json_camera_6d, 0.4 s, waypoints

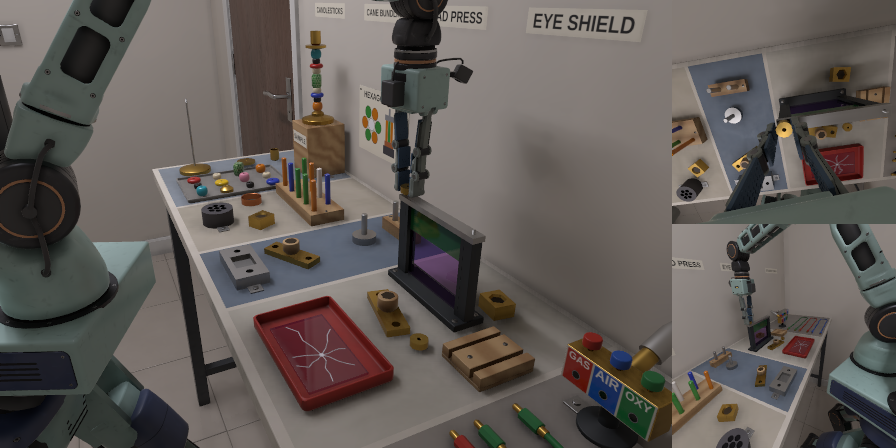R 121 -72 839, 2 91 42, 52 35 -78, 25. Base. Camera 461, -1 -91 -41
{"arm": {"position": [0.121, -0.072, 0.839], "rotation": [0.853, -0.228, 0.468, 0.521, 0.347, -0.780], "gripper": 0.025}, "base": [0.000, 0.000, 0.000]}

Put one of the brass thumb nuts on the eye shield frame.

{"arm": {"position": [0.121, -0.075, 0.838], "rotation": [0.613, -0.337, 0.715, 0.790, 0.245, -0.562], "gripper": 0.036}, "base": [0.000, 0.000, 0.000]}
